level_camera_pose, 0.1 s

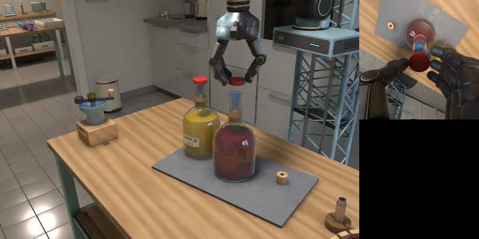R 150 278 897, 1 100 1, -95 1 31, 42, tips 0 -33 176, 30 29 178, 0 32 178, -30 30 178. Camera 600, -2 42 91, 100 5 0
R538570474501600501405501531042t500500500i500500500m500500500r500500500

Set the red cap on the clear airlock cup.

R536571471501600501405501531027t500502499m500496499
